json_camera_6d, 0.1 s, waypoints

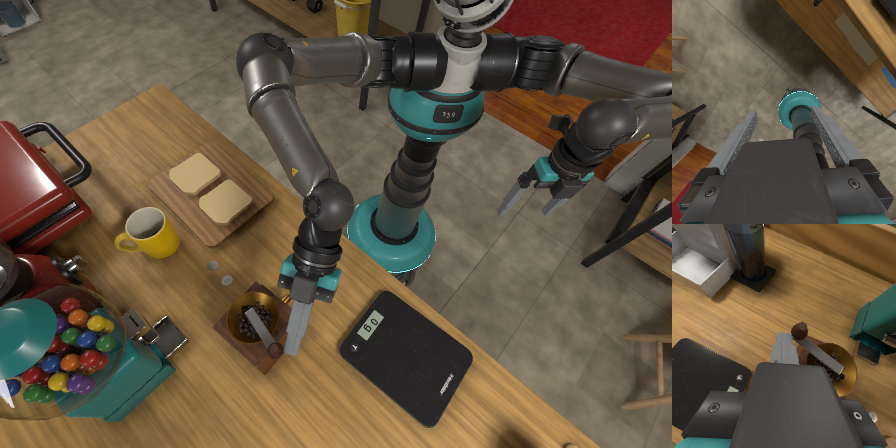R -66 186 551, -25 92 29, -95 -29 11, 0. L 372 -28 705, -3 49 87, -100 2 -5, 80. Camera 746, 3 -49 -87
{"right": {"position": [-0.066, 0.186, 0.551], "rotation": [-0.186, 0.247, -0.951, -0.951, -0.290, 0.111], "gripper": 0.000}, "left": {"position": [0.372, -0.028, 0.705], "rotation": [0.040, 0.869, -0.493, -0.999, 0.018, -0.048], "gripper": 0.080}}

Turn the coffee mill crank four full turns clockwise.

{"right": {"position": [-0.123, 0.220, 0.528], "rotation": [-0.184, 0.236, -0.954, -0.952, -0.285, 0.113], "gripper": 0.000}, "left": {"position": [0.372, -0.029, 0.705], "rotation": [0.039, 0.870, -0.491, -0.999, 0.017, -0.049], "gripper": 0.080}}
